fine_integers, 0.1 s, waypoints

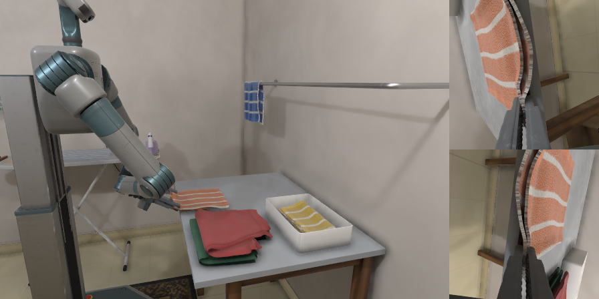R 401 35 821, 86 0 -51, 51 0 86, 6. L 399 213 820, 86 0 -51, -51 0 -86, 6. Base. Camera 341 -1169 1392, 23 94 -24, 97 -24 0
40077,3485,82052,15962,15920,9102,597,39918,21279,81983,-15912,15905,-9008,595,0,0,0

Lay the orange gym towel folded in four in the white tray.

40881,3271,85359,15875,15786,9105,493,41592,20816,85314,-15858,15796,-9064,469,8,8,0
